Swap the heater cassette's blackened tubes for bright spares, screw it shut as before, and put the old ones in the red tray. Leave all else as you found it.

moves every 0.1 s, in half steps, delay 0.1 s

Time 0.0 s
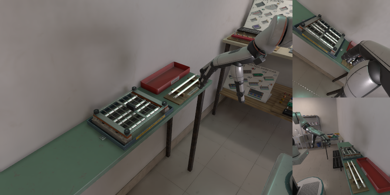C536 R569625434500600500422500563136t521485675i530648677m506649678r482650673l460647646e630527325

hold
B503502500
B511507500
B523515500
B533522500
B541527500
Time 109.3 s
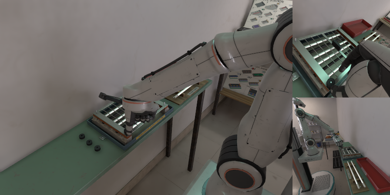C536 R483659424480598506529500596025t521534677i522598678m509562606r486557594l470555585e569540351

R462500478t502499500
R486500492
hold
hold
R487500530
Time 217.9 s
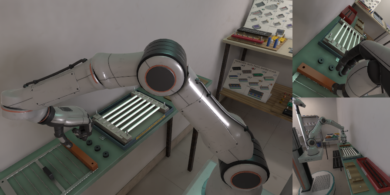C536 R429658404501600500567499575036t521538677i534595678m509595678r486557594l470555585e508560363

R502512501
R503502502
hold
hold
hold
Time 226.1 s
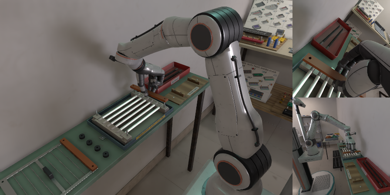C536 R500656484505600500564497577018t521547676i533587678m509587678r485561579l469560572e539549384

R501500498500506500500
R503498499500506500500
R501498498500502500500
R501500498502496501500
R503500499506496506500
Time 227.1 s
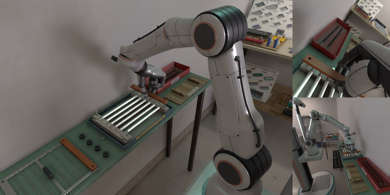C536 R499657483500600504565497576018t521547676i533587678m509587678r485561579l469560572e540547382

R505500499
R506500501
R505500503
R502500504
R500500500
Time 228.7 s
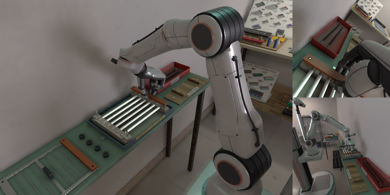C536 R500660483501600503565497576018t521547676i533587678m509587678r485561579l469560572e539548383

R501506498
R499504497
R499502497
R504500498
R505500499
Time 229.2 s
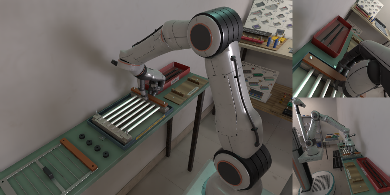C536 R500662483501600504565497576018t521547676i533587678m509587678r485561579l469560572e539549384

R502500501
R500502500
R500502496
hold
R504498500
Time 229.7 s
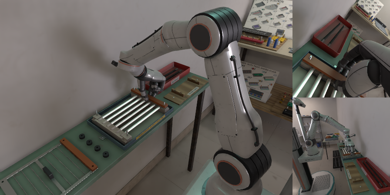C536 R500663483501600504565497576018t521547676i533587678m509587678r485561579l469560572e538549384

R503502502
R502504501
R499506497
R499506497
R501506498t502520494i499489496m499490496
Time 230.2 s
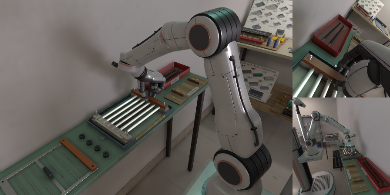C536 R500664483501600503565497576018t521547676i533587678m509587678r485561579l469560572e538549385

hold
hold
hold
Rt501515495i499492497m499492497
Rt500505499i500497499m500497499
Rt500499500i500501500m500501500
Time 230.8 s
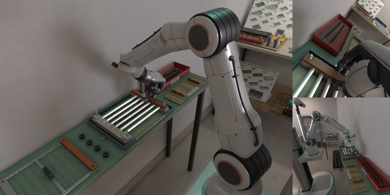C536 R500665483501600503565497576019t522547676i534587678m509587678r485561579l469560572e538549385

Rt500499500i500501500
Rt500498500i500502500m500502500
Rt500498500i500502500m500502500
Rt499493500i500506500m500506500r500499502l500499502
Rt499493500m500505500
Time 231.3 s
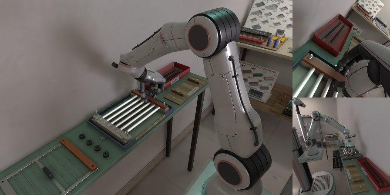C536 R500665483501600503565497576024t522544677i534590678m509590678r485561579l469560572e538549385

Rt499492500i499503500r500497508l501497507
Rt499495500r500498505l502496506
R501496498t498496500r500498509l501498507
R501486498r500499507l501499506
R501474498t498499500r500499506l500501504
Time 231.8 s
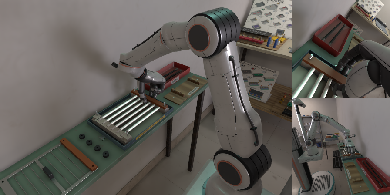C536 R500665483501600503565497576037t521536676i533594678m509594678r486558589l469555581e538549385

R500454496t500502500r500500503l501500503
R493442489t501503500
R476452470
R458472450t501501500i500501500m500501500
R443490434498500499500
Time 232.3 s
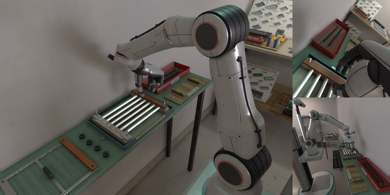C536 R496654479501600504565497576035t521538676i533594678m509594678r486557593l470556585e540547380

R435496425497500501500
R431500420
R431500420497500501500
R431500420
R431502420
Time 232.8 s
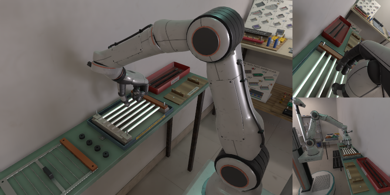C536 R478653459501600504566497575035t521538676i533595678m509595678r486557594l470556585e536546374

R432502418
R430500417496500502500
R429500419
R431500420495502501500
R431500420
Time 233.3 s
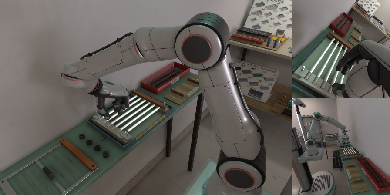C536 R459653437500600503566498575036t521538676i533595678m509595678r486557594l470556585e529548370

R431502420
R433502421
R433500421
R431504420
R436512423496500502500
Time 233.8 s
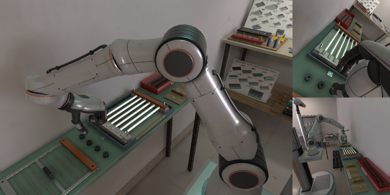C536 R440653415500600502567498575036t521538676i533595678m509595678r486557594l470556585e518553365

R449534440
R464552458
R483550478
R495534493
R503516499
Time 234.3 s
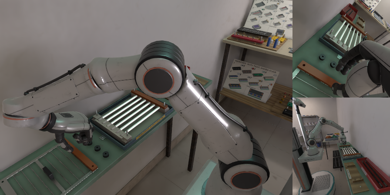C536 R430663403500600501567499574036t521538676i533595678m509595678r486557594l470555585e507560362

hold
hold
hold
hold
R503500502
R505500503
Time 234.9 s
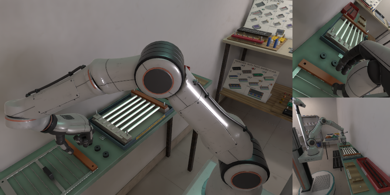C536 R430664403499600500567500575036t521538676i533595678m509595678r486557594l470555585e506561362

hold
hold
hold
R503506499
R501516498
R501528498
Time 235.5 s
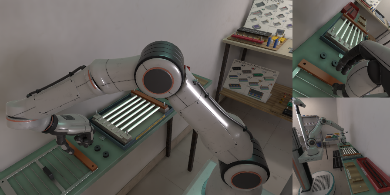C536 R430665403499600500567500575036t521538676i533595678m509595678r486557594l470555585e506561362

R501532498
R503530499
R503520499
R503508499
hold
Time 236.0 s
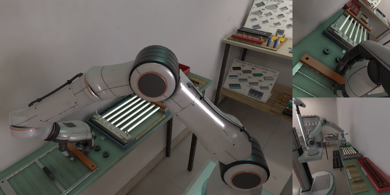C536 R430673403500600500567500575036t521538676i533595678m509595678r486557594l470555585e503563362

R502498501
Rt500502500i500498500m500497500
Rt500504500i500496500m500495500
Rt500504500m500495500
Rt500504500i500496500m500495500
Rt500504500i500496500m500495500
Ri500496500m500495500
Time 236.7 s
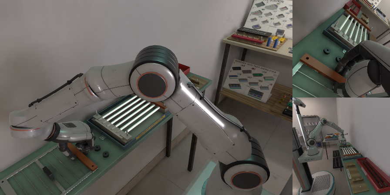C536 R430673403499600500567500575027t522542676i533591678m509590678r486557594l470555585e503563362

Rt500504500i500496500m500495500
Rt500499500i500496500m500500499
Ri500496500m500500499
Rt500505499i500499500m500496499
Rt501515496i499496498m500492498r500500497l500500497
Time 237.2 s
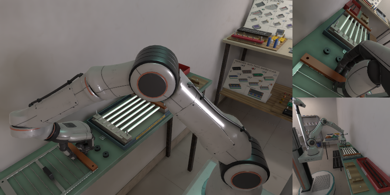C536 R430673403499600500567500575022t522542677i534586678m509587678r486557594l470555585e503563362

Rt502523493i499493497m499489496r500500496l501500496
Rt502524492i498491496m499489495r500500496l501501496
Rt502523493r500500496l501501496
Rm499488495r500500496l501501496
Ri499490497r500501496
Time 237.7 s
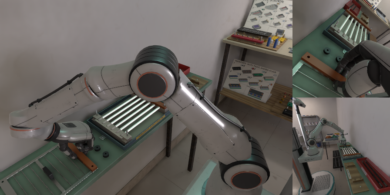C536 R430673403500600500567500575018t522546676i533586677m509585678r486557589l470556580e503563362

Rt501522493r500501496l500501497
R503496499r500501496l500501497
R503486499
R503472502r500501496l500501497
R505452503
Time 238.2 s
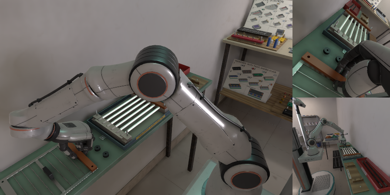C536 R430672403500600500567500575018t522546676i533586677m508585678r486558583l470558575e504563362

R508438507
R513434513r499502499l500501499
R522438522
R534448536501500498500
R546458548501498498500
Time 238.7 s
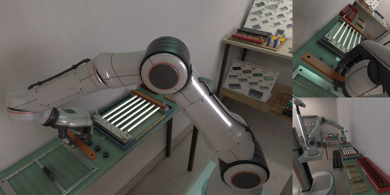C536 R432658406499600500567500575018t522546676i533586677m508585678r486560580l469559572e510558363

R558476559
R569486573503496499500
R573494577
R570496574503498499500
R568498570503498499500
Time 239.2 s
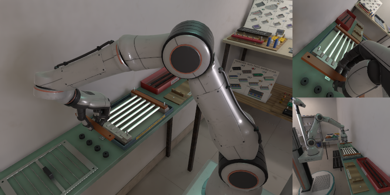C536 R448652423500600501565500576018t522546676i533586677m508585678r485560580l469560572e522551366

R558500559503496499500t500521494m500488495r500501499
R539508539
R519516518
R507512504
hold
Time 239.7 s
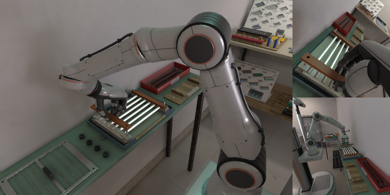C536 R460654436500600501563499578018t522545676i533585677m509585678r486561579l469560572e529548369

hold
hold
R502498501
R501500503499500497500
R498502503495500493500
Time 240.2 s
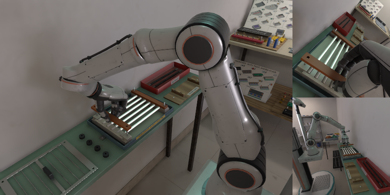C536 R460654436500600502563498578018t522545676i533585677m509585678r486561579l469560572e529548369

R499506502493500491500
R502506501496500495500
R503504499
R503502499500504500500
R503500499500506500500
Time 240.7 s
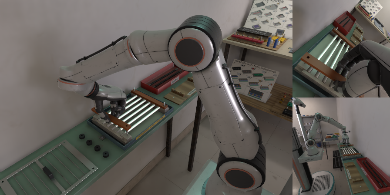C536 R460656436505600499563498578018t522545676i533585677m509585678r486561579l469560572e525550371

R502498501500506500500
R503498499500506500500
R503498499500506500500
hold
R503500499500498500500
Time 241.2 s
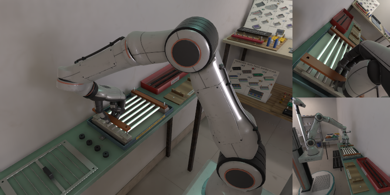C536 R460656436505600498567498574018t521545677i533585677m509585678r486561579l469560572e524551372

R504502500502496504500
R504502500507496509500
R504500498508498510500
R500500496
R500500496
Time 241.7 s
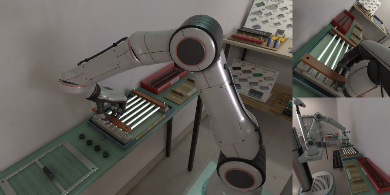C536 R460657436501600502566498575018t521545677i533585677m509585678r486561579l469560572e526549370

R502500497
R505498499
R507498500t501522493i499492498m499487494
R507498504
R504500505
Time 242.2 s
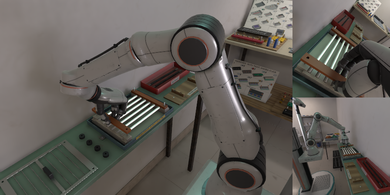C536 R460658436501600503566498575018t521545676i533585677m509585678r486561579l469560572e527549370

R502500504
R500502500498500499500
hold
hold
R501498498
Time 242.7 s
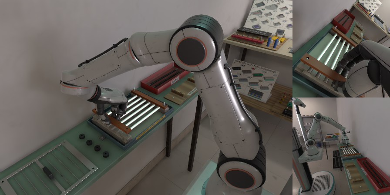C536 R460658436501600502566498575018t521545676i534585678m509585678r486561579l469560572e526550370

hold
hold
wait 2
R503500499
R503504499
R503508499
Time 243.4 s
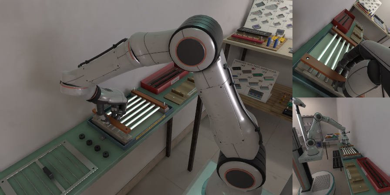C536 R460659436501600502566498575018t521545676i534585678m509585678r486561579l469560572e526550370

R502508501
R502506501
R503504499
R503504499
R501502498
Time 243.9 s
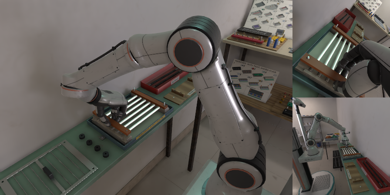C536 R460661436501600502566498575018t521545676i534585678m509585678r486561579l469560572e525550371

R503502499
R504500500
R503500502
R501500503
R501500498
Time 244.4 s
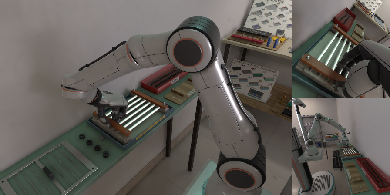C536 R460662436501600502566498575018t521545676i534585678m509585678r486561579l469560572e525550371

R502500497
R503500499
R505502503
R505504503
R503506499
